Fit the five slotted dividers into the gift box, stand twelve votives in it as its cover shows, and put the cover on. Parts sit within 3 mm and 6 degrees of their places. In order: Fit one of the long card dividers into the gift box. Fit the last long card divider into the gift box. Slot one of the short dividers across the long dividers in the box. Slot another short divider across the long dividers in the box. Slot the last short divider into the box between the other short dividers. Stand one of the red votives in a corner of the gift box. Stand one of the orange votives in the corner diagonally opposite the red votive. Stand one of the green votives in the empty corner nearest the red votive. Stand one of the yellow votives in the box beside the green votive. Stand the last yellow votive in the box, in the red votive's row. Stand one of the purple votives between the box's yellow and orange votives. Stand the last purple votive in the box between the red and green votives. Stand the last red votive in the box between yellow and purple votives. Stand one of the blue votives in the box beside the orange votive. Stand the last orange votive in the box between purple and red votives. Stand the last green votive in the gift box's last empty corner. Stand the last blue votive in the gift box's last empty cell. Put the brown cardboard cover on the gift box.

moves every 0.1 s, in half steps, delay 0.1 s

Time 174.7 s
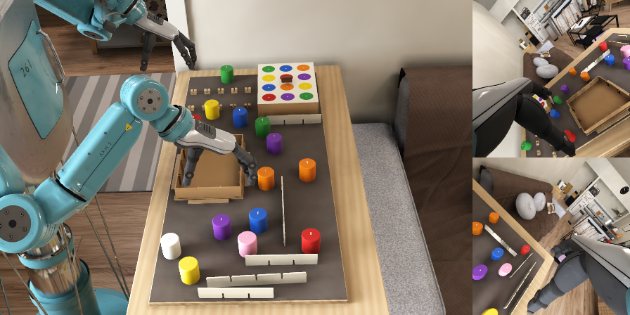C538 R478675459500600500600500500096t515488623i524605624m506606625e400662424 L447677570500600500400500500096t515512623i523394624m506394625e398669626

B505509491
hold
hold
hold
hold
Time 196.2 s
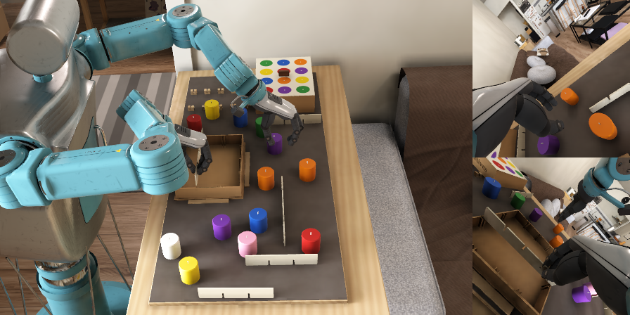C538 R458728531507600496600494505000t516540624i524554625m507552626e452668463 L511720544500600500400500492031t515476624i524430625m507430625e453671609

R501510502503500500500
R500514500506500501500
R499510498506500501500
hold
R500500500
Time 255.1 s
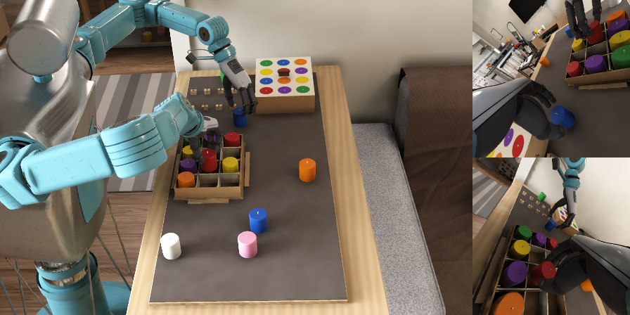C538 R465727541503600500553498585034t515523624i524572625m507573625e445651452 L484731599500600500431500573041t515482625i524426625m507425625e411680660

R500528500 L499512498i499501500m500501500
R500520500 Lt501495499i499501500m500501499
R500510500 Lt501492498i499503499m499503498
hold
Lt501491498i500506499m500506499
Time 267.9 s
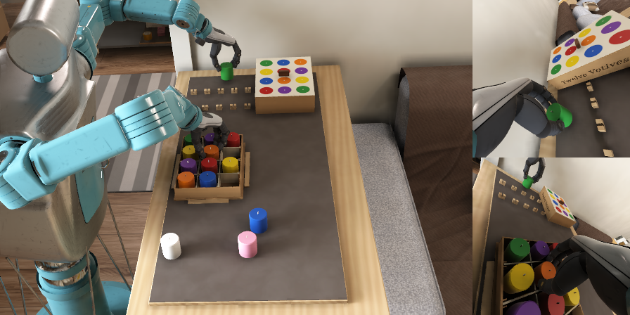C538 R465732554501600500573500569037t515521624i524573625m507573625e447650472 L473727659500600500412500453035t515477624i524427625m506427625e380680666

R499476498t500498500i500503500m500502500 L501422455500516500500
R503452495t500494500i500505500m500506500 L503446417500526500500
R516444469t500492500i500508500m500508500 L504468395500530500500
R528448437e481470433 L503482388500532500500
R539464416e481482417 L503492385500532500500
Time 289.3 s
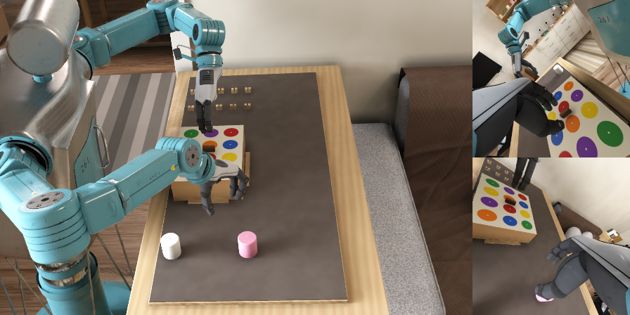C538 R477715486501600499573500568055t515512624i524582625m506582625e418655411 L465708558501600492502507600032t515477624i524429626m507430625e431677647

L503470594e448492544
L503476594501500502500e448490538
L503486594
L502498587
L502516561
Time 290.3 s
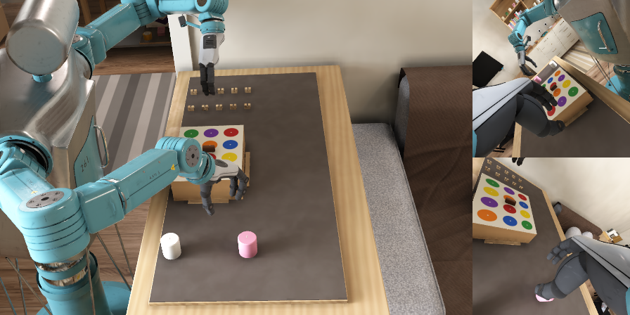C538 R476715486501600499573500568055t515512624i524582625m506582625e418655411 L466706589501600493502507600032t515477624i523430626m507430625e415678658

hold
hold
hold
hold
hold
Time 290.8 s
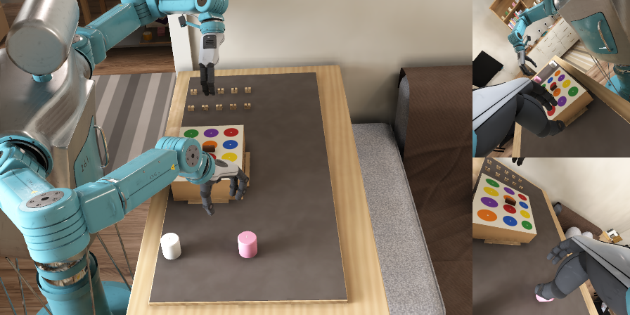C538 R476715486501600499573500568055t515512624i524582625m506582625e418655411 L466706589501600493502507600032t515477624i523430626m507430625e415678658

hold
hold
hold
hold
hold
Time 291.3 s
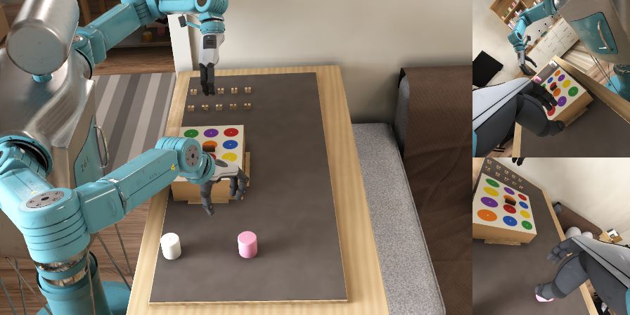C538 R476715486501600499573500568055t515512624i524582625m506582625e418655411 L466706589501600493502507600032t515477624i523430626m507430625e415678658

done
